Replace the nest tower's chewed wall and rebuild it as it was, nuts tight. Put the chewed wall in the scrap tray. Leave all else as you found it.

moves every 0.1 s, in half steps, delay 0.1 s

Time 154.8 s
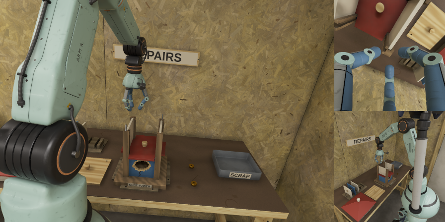C522 R474581444500600500400500502034t500475646i521513646m479512646e453476371

R612514452500500500500
R598530458
R578544466
R543548482498500499500
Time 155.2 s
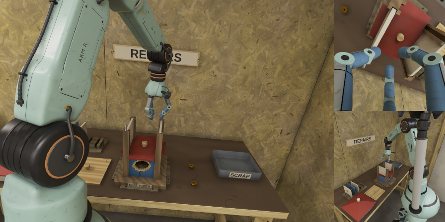C522 R495587435499600501400499502034t500475646i521513646m479512646e460477371

R516548495
R502544501
R499538502
R500520500
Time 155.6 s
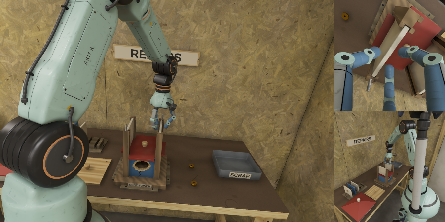C522 R497597434499600500400499502034t500475646i521513646m479512646e463480375

hold
hold
hold
Rt500505500i497497500m504498500
hold
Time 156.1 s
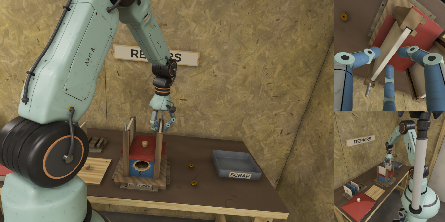C522 R497597434500600500400500502033t500475646i521513646m479512646e463480375

Rt500505500i497498500m504498500
Rt500505500i496498500m504498500
Rt500505500m504498500
Rt500505500i496498500m504497500
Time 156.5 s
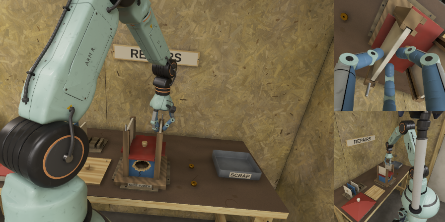C522 R497597434500600500400500502022t500482647i517510646m484510646e463480375

Rt500505500i496498500m504497500
Rt500499500i496498500m504497500
Rt500499499i496498500m504497500
Ri496497500m499500500
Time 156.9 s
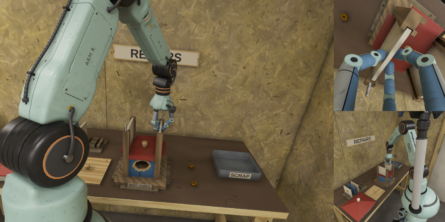C522 R497597434500600500400500502014t500484647i513508646m488507647e463480375

Ri496497500m499501500
Ri496497500
Ri495497500
Rt500503499i495497497m506497497
